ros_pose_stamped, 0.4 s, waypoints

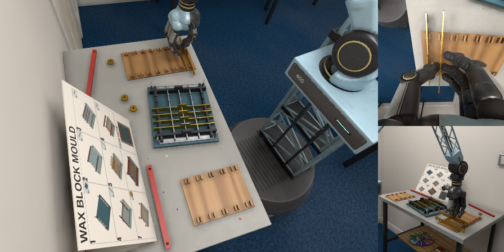R 416 -461 876, 5 -1 -100, 98 -17 5, 0, tips 0 -13 177, 30 14 178, 0 8 176, -30 14 178. Camera 836 243 1610, -32 -40 -86, -88 46 11
pose: {position: {x: 0.4159, y: -0.4608, z: 0.8755}, orientation: {x: 0.764, y: 0.645, z: 0.017, w: 0.021}}
gripper: {position: 0.0000}
thumb: {thumb_x: 0.0000, thumb_y: -0.0130, thumb_z: 0.1766}
index: {index_x: 0.0303, index_y: 0.0136, index_z: 0.1781}
middle: {middle_x: 0.0000, middle_y: 0.0083, middle_z: 0.1765}
ring: {ring_x: -0.0303, ring_y: 0.0136, ring_z: 0.1781}

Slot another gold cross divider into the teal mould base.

pose: {position: {x: 0.4357, y: -0.4196, z: 0.9100}, orientation: {x: 0.673, y: 0.739, z: 0.020, w: 0.015}}
thumb: {thumb_x: 0.0000, thumb_y: -0.0062, thumb_z: 0.1737}
index: {index_x: 0.0303, index_y: 0.0140, index_z: 0.1782}
middle: {middle_x: 0.0000, middle_y: -0.0045, middle_z: 0.1704}
ring: {ring_x: -0.0303, ring_y: 0.0138, ring_z: 0.1782}
